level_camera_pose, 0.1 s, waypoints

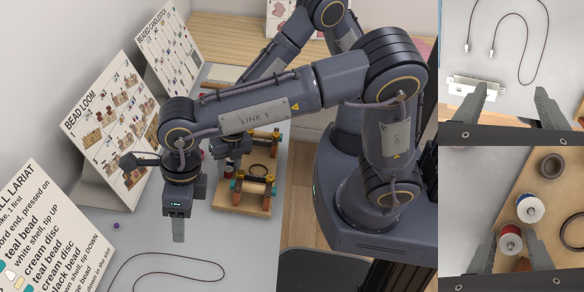R 60 772 868, 0 100 0, 93 0 37, 37. L -46 581 508, -1 100 0, 6 0 100, 60. Base. Camera 813, 3 62 79, 100 -4 0
R515693467500600500593500537037 L488645377499600500506500600060 B500500500

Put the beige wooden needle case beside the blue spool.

R513685470500600500593500537030 L488645377499600500507500600060
